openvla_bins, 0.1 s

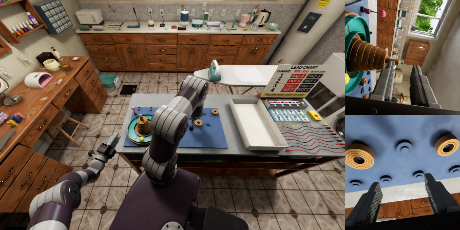R 127 15 917, -4 11 99, -100 3 -4, 71. L -337 127 735, 29 -76 59, 0 -61 -79, 28. Base. Head -69 52. Camera 852, 0 -61 -79

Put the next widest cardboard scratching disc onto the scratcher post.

144 132 136 127 133 135 192 128 128 128 128 128 128 77 128 128 128 128 128
